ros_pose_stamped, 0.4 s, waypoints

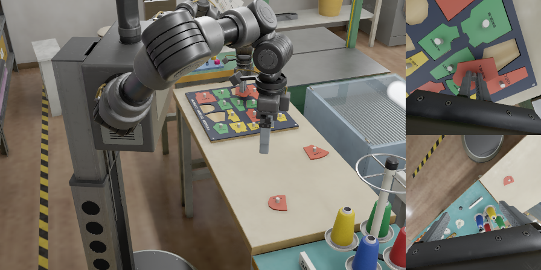R 439 -294 434, 0 0 -100, 13 99 0, 110. L 369 678 65, 0 0 -100, 39 92 0, 11. Base. Camera 384 -1244 1033, -9 84 -54, 100 10 -1
right_pose: {position: {x: 0.4386, y: -0.2943, z: 0.4342}, orientation: {x: -0.066, y: -0.998, z: 0.000, w: 0.002}}
right_gripper: {position: 0.1100}
left_pose: {position: {x: 0.3694, y: 0.6776, z: 0.0652}, orientation: {x: 0.198, y: 0.980, z: -0.002, w: 0.000}}
left_gripper: {position: 0.0113}
base: {forward: 0.0000, left: 0.0000, turn_left: 0.000}

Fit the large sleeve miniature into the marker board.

right_pose: {position: {x: 0.4387, y: -0.2946, z: 0.4340}, orientation: {x: -0.066, y: -0.998, z: 0.000, w: 0.002}}
left_pose: {position: {x: 0.3524, y: 0.7392, z: 0.0528}, orientation: {x: 0.121, y: 0.993, z: 0.002, w: 0.002}}
left_gripper: {position: 0.0002}
